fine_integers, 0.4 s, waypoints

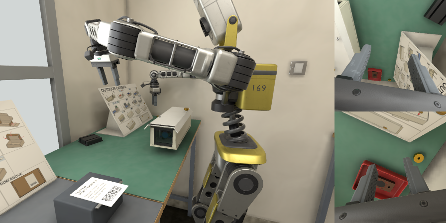R 436 -502 126, 0 0 -100, 46 -89 0, 42. L 508 24 313, -10 -29 -95, 95 -31 0, 60. Base. Camera 159 739 368, 14 -96 -23, -99 -15 2
43609,-50242,12623,-30487,-7417,-47,4166,50786,2405,31335,23731,17243,-3771,5987,0,0,0

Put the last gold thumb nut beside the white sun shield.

42675,-56130,9026,-27156,-15873,-31,4166,50777,2397,31361,23733,17240,-3771,5987,-18,2,-1
